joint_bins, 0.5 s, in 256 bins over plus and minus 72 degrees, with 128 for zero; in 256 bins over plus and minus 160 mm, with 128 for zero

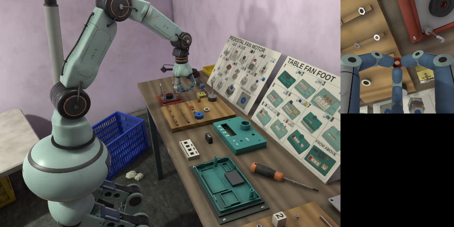R joints -20 23 97 -3 52 -15, 454 170 85, -3 1 -100, 80 60 -2, 14, tips 0 -15 133, 13 7 133, -13 7 133. Torso joints 190. Base. Camera 111 -935 633, 20 84 -50, 95 -29 -9

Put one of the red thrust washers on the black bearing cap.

108 129 125 123 131 118 0 128 128 128 128 128 128 128 128 128 128 128 128 128
